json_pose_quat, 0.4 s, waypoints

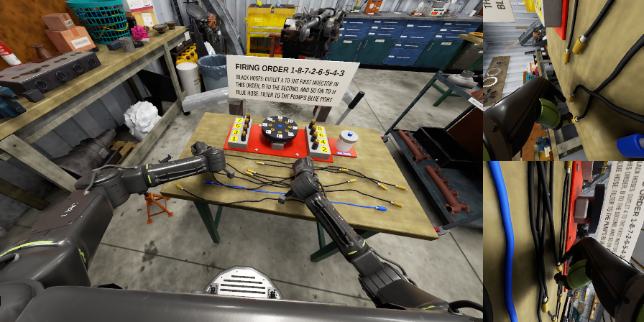R 522 -258 18, 31 -70 -64, 92 39 3, 14, tips 15 26 125, 15 68 126, 6 43 75, -10 40 66, -21 39 60. L 555 239 32, 6 77 -64, -100 9 1, 14, tips 15 -26 124, 15 -67 125, 6 -43 75, -10 -40 66, -21 -39 59. Base. Head 3 49. Camera 101 4 569, 65 4 -76, 6 -100 0
{"right": {"position": [0.522, -0.258, 0.018], "rotation": [0.360, 0.506, 0.751, -0.225], "gripper": 0.014, "thumb": [0.015, 0.026, 0.125], "index": [0.015, 0.068, 0.126], "middle": [0.006, 0.043, 0.075], "ring": [-0.010, 0.040, 0.066], "little": [-0.021, 0.039, 0.060]}, "left": {"position": [0.555, 0.239, 0.032], "rotation": [0.310, -0.608, 0.671, 0.289], "gripper": 0.014, "thumb": [0.015, -0.026, 0.124], "index": [0.015, -0.067, 0.125], "middle": [0.006, -0.043, 0.075], "ring": [-0.010, -0.040, 0.066], "little": [-0.021, -0.039, 0.059]}, "base": [0.000, 0.000, 0.000], "head": [0.056, 0.861]}

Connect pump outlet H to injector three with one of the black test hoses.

{"right": {"position": [0.499, -0.267, 0.019], "rotation": [0.360, 0.507, 0.750, -0.225], "gripper": 0.015, "index": [0.014, 0.068, 0.126]}, "left": {"rotation": [0.311, -0.608, 0.671, 0.289], "middle": [0.006, -0.043, 0.074], "ring": [-0.010, -0.040, 0.067]}, "head": [0.053, 0.861]}
